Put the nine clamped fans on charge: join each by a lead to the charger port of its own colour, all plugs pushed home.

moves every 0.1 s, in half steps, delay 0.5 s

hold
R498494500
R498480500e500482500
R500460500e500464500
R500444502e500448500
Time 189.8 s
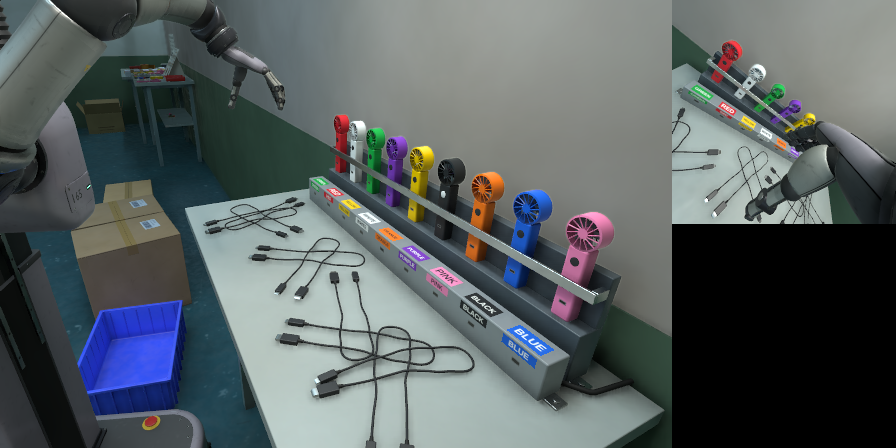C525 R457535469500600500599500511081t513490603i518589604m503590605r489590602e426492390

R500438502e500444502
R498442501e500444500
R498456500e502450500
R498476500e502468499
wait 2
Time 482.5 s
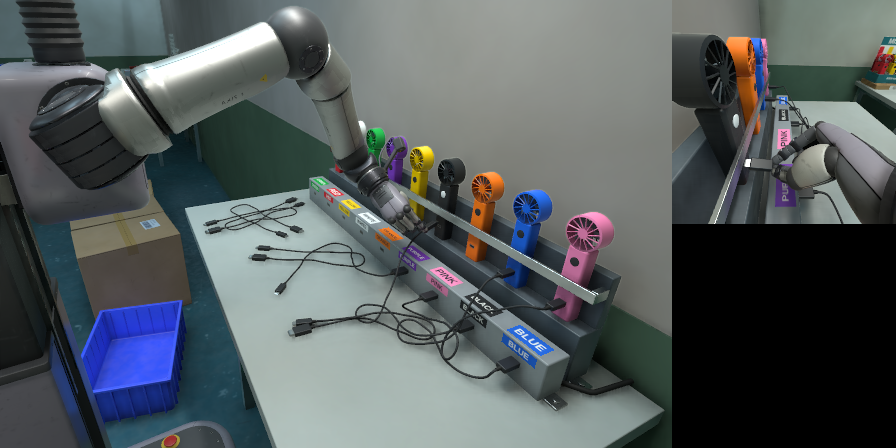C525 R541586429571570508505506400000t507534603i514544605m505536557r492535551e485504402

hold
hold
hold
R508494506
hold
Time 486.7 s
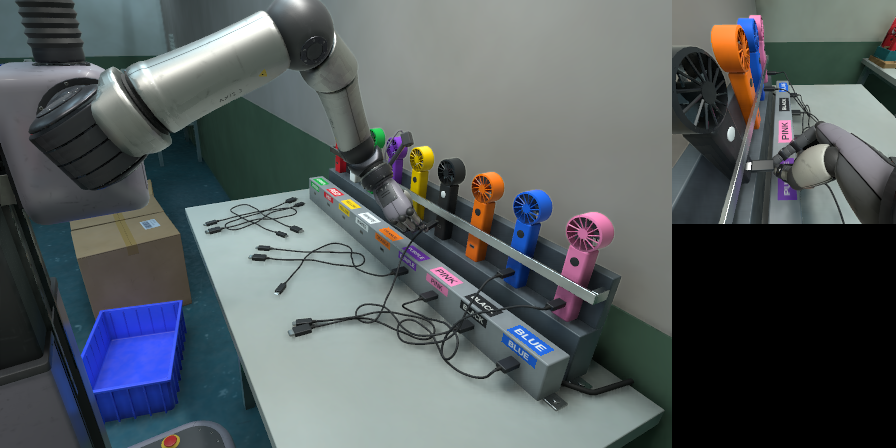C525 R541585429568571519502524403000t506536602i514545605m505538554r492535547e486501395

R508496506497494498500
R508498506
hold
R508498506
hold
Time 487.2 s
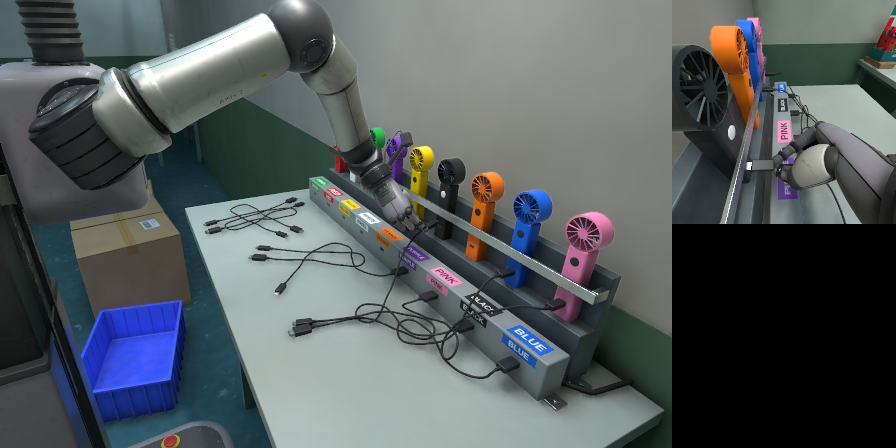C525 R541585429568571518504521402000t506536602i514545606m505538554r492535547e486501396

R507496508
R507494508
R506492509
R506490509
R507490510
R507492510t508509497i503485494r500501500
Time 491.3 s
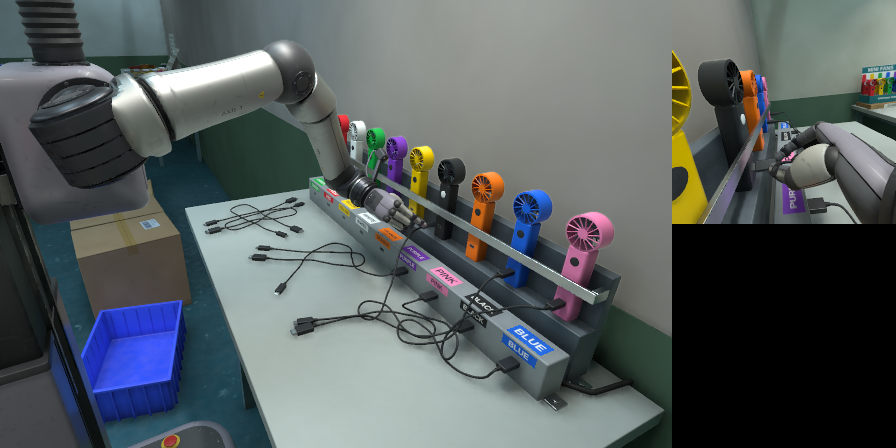C525 R541584431586550490501479402000t513534603i513548605m505537560r492534553e479515416

Rm500500502
Rt500499500
hold
Rm500500501
hold
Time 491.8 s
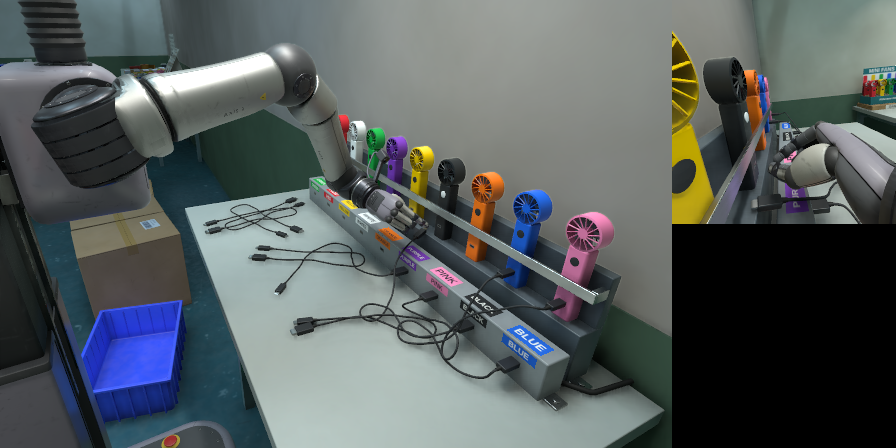C525 R541585432586550490501479402000t513531604i513548605m505537560r492534555e479515416

hold
hold
hold
hold
hold
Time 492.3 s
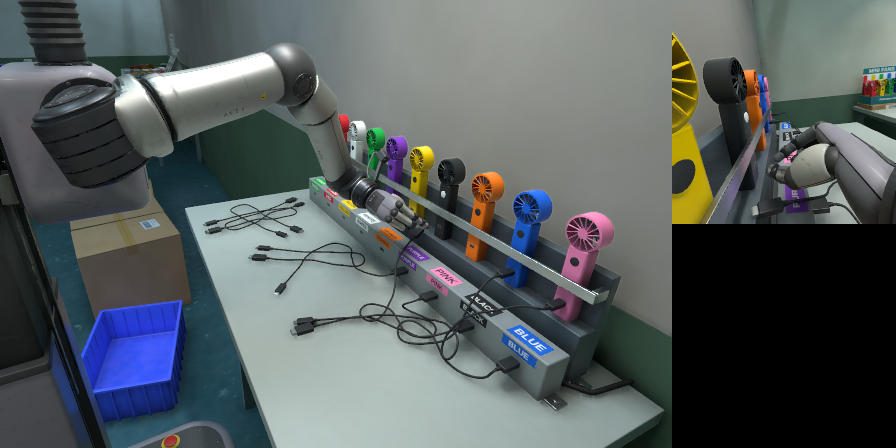C525 R541585432586550490501479402001t513530605i513549606m505537562r492534555e479515416

hold
hold
hold
hold
hold
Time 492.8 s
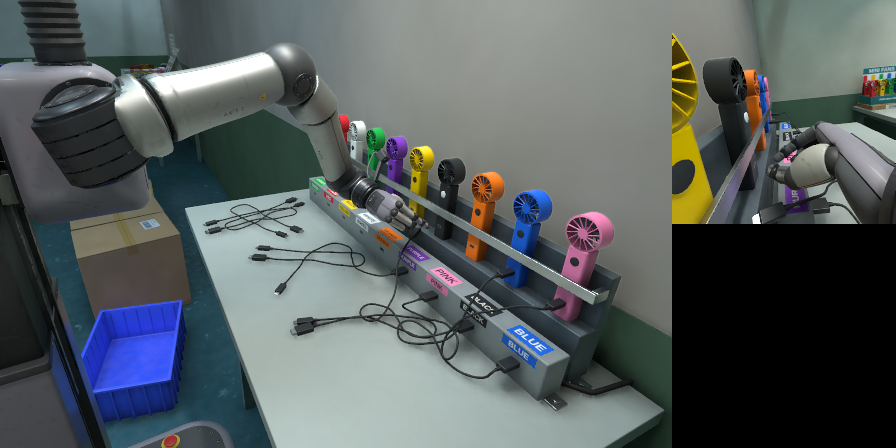C525 R541585432586550490501479402001t513530605i513549606m505537562r492534555e479515416

hold
hold
R497500500502488501500t500492500i499508500
R494502501502474504500
R493504502504456508500
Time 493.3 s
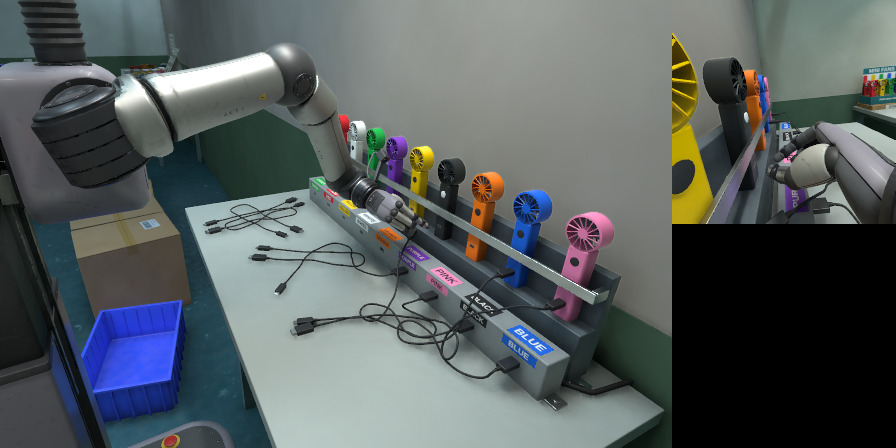C525 R541585432586550490501479402001t513530605i513549606m505537562r492534555e479515416

R490506503506442512500i500503500
R489508504507432518500e496436472
R488510506506428519500
R490512507504428521500
R490512507503428520500
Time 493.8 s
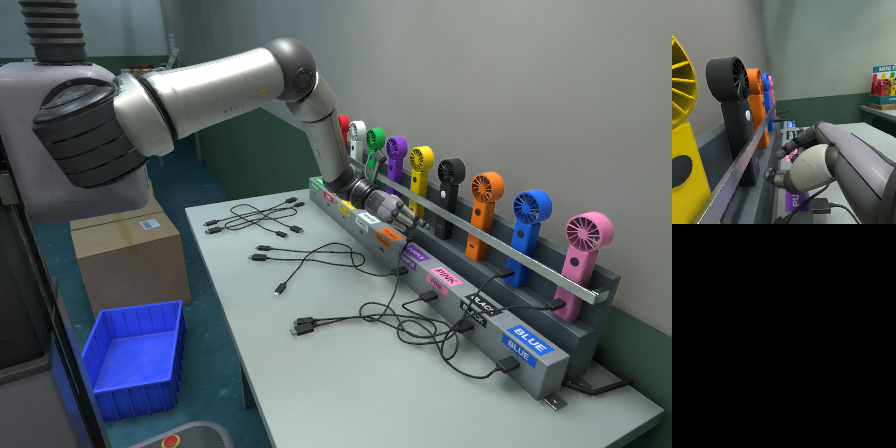C525 R541585432586551501513480403011t513523605i512556606m505537562r492534555e479511414

R492512507503428520500
R492510507501430518500
R494510508501436518500
R494508508498446516500
R494506508499458512500
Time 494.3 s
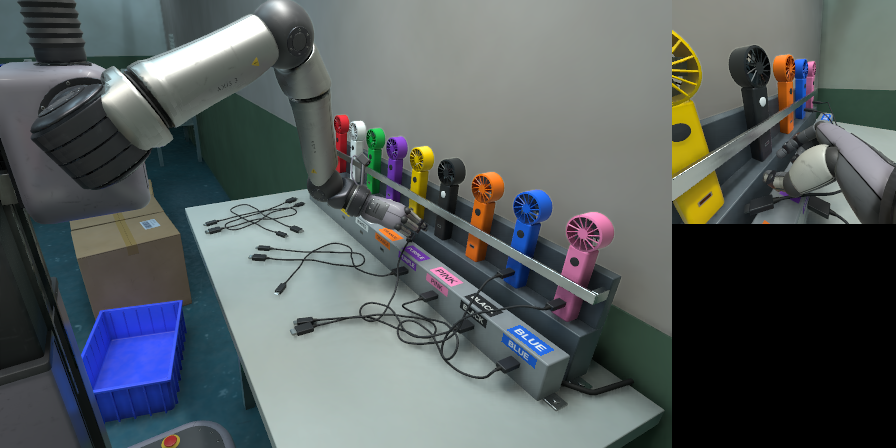C525 R539588435567561543561488422012t513522605i513557606m505537562r492534555e479499407

R497504508498470509500
R498512509499482504500
R501518508
R501524508
R501522508
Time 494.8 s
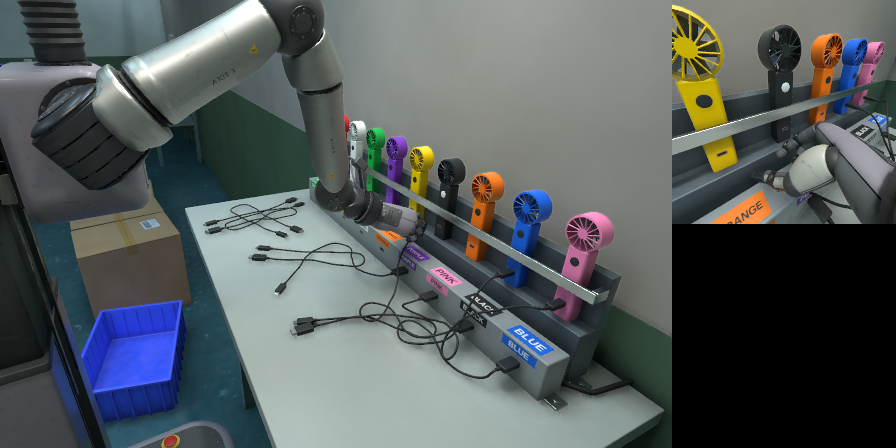C525 R537591437534567566589498455012t513522605i513557606m505537562r492534555e484495395

R500516507
R499510504
hold
hold
hold
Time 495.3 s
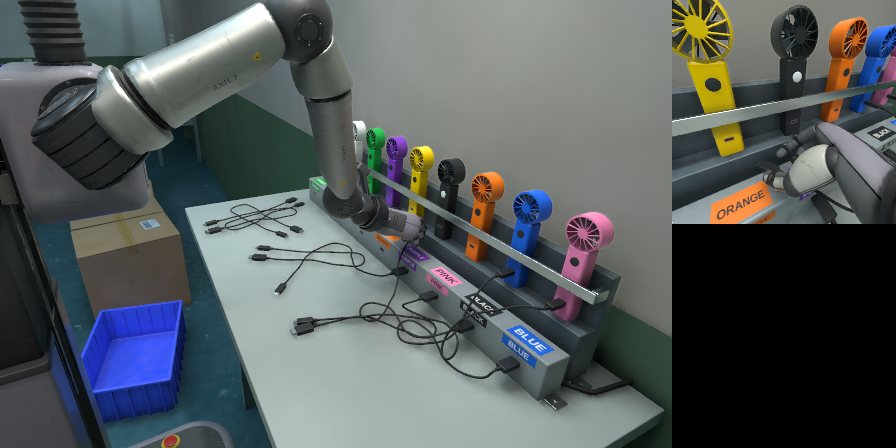C525 R537594439528568568593500462012t513522605i513557606m505537562r492534555e486499394

R500500500500498500500t500502500i500498500
R500502500500496500500t500505500i500495500
R500504500t500506500i500494500
R497504500t500506500i501494500
R497504500t500505500i501494500
Rt499506500i501494500
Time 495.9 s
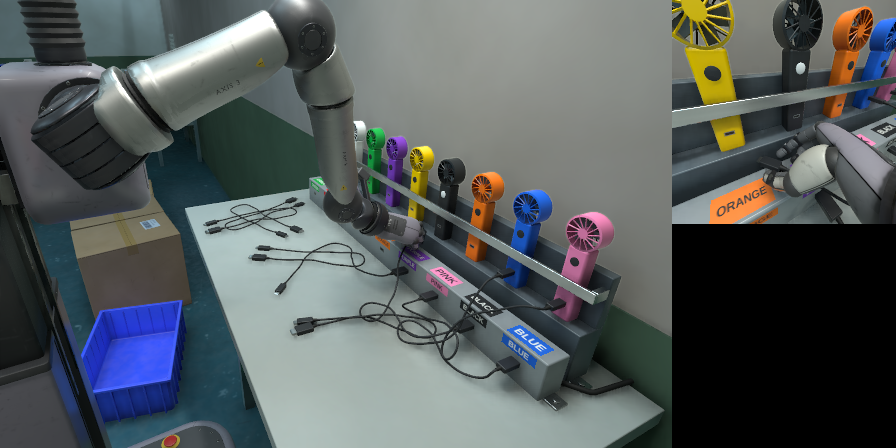C525 R537596439528568568593500462012t513522605i513556606m505537562r492534555e487500394

Rt498504499i500496499
Rt499508497i501492497m500500499r500500499
R500502503t499512495i502488495m500500497r500500497
R502500501t499513495
R500498500t499514496i502488496m500500497
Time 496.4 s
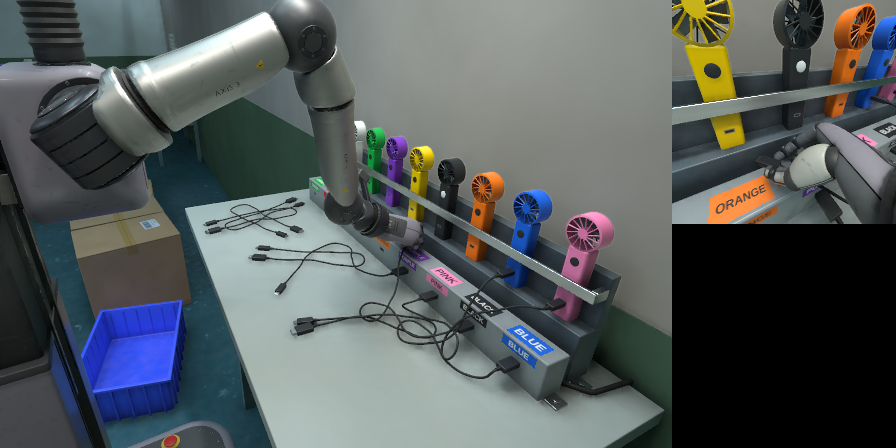C525 R537597439527568569593500464004t514527605i513550606m505537562r492534555e487501393

Rm500500497r500500498
Rt499511497i502490497r500500498
Rt499507498i501492498m500500497r500500498
R499498502t499506498i501493498r500500498
Rr500501499
